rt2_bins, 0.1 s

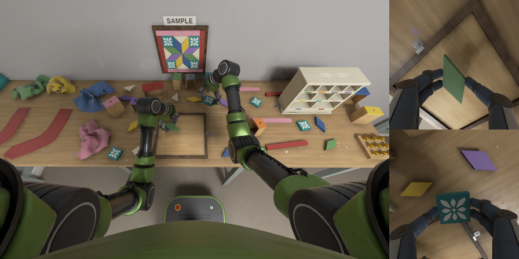R 676 -83 93, 0 0 -100, -41 -91 0, 54, tips 0 -36 145, 12 35 147, -12 35 147. L 523 131 59, -1 0 -100, 70 -71 -1, 37, tips 0 27 145, 12 -27 147, -12 -27 147. Base. Head 0 60. Camera 101 0 747, 50 0 -87, 0 -100 0

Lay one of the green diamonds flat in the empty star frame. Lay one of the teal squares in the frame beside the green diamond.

0 128 128 128 128 128 128 175 128 128 128 128 128 128 128 128 128 128 128 127 128 128 128 211 128 128 128 128 128 128 128 128 128 128 128 128 128 128
